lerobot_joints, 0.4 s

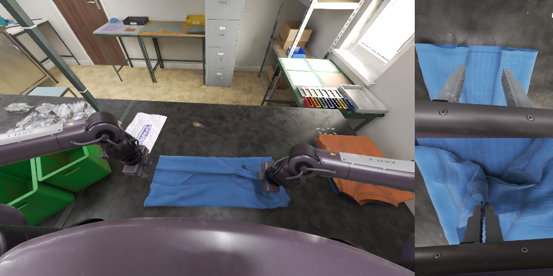R joints 83 64 -116 129 -55 -37 56, 365 -222 76, 30 0 -95, -95 1 -30, 4. L joints 91 75 -110 128 -72 -14 51, 351 286 123, 7 0 -100, 100 -1 7, 49. Torso joints 826. Base. Head 4 54. Camera 128 6 688, 58 4 -81, 7 -100 0
{"right_j1.pos": 82.9, "right_j2.pos": 64.2, "right_j3.pos": -116.0, "right_j4.pos": 129.4, "right_j5.pos": -55.5, "right_j6.pos": -37.5, "right_j7.pos": 56.3, "right_grip.pos": 4, "left_j1.pos": 91.0, "left_j2.pos": 74.9, "left_j3.pos": -109.6, "left_j4.pos": 128.0, "left_j5.pos": -72.2, "left_j6.pos": -14.5, "left_j7.pos": 50.7, "left_grip.pos": 45, "t1.pos": 826.3, "forward.pos": 0.0, "left.pos": 0.0, "turn_left.pos": 0.0, "pan.pos": 4.0, "tilt.pos": 53.9}

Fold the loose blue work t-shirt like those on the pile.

{"right_j1.pos": 78.5, "right_j2.pos": 69.0, "right_j3.pos": -120.0, "right_j4.pos": 131.6, "right_j5.pos": -42.3, "right_j6.pos": -45.8, "right_j7.pos": 45.0, "right_grip.pos": 5, "left_j1.pos": 91.1, "left_j2.pos": 74.9, "left_j3.pos": -109.5, "left_j4.pos": 128.0, "left_j5.pos": -72.2, "left_j6.pos": -14.4, "left_j7.pos": 50.7, "left_grip.pos": 45, "t1.pos": 826.4, "forward.pos": -0.1, "left.pos": 0.0, "turn_left.pos": 0.0, "pan.pos": 4.0, "tilt.pos": 53.9}
